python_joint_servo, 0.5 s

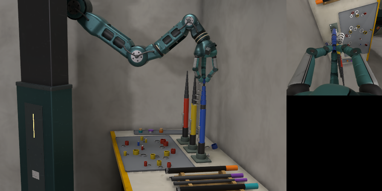R joints 63 48 83 -15 -93 -163, 310 -514 358, 0 0 -100, -7 100 0, 9, tips 0 -13 152, 12 7 152, -10 6 152. Torso joints 734. Base. Camera -1062 -1232 548, 79 59 -17, 61 -80 1
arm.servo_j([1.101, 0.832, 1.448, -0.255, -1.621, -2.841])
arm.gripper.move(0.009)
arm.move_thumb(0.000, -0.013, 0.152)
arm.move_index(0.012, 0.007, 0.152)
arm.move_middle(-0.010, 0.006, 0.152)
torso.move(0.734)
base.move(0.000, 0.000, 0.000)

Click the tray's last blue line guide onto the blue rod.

arm.servo_j([1.101, 0.816, 1.441, -0.255, -1.598, -2.835])
arm.gripper.move(0.013)
arm.move_thumb(0.000, -0.015, 0.152)
arm.move_index(0.013, 0.007, 0.152)
arm.move_middle(-0.012, 0.006, 0.152)
